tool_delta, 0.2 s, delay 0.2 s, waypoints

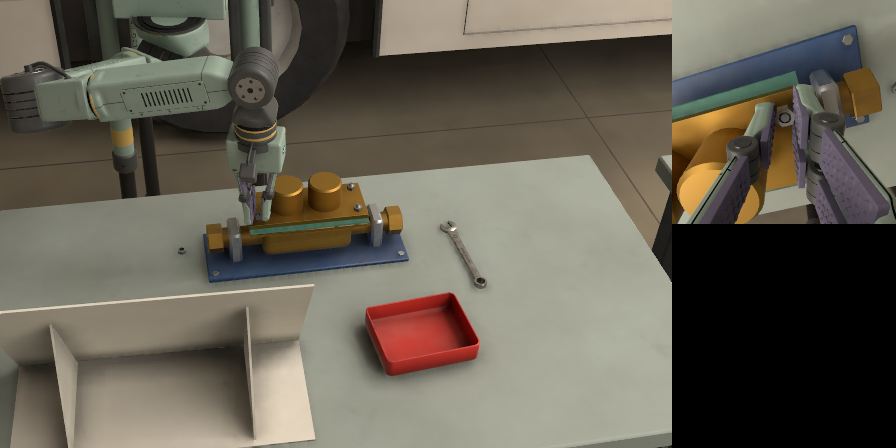R -96 1006 1217, 0 100 0, -99 0 10, 12. Base. Camera 1130, 2 65 76, 100 -3 0

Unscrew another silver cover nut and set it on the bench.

R500501500500500400495 B500500500
